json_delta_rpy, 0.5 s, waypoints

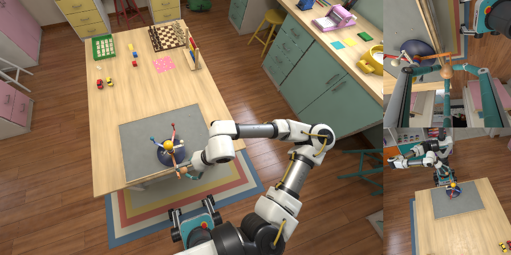R 396 -27 175, 8 46 -88, -77 59 24, 34, tips 0 -23 199, 20 11 199, -21 12 199. Base. Camera 262 -26 927, 40 -12 -91, -31 -95 -1

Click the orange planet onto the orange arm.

{"arm": {"position": {"x": -9.8, "y": 34.7, "z": -8.0}, "rotation": {"roll": 5.6, "pitch": -0.9, "yaw": 2.5}, "grip": 0.12, "thumb": {"thumb_x": 0.0, "thumb_y": 15.6, "thumb_z": -4.3}, "index": {"index_x": -20.9, "index_y": -12.6, "index_z": -7.9}, "middle": {"middle_x": 21.1, "middle_y": -12.6, "middle_z": -7.5}}, "base": {"forward": -0.1, "left": 0.1, "turn_left": 0.0}}
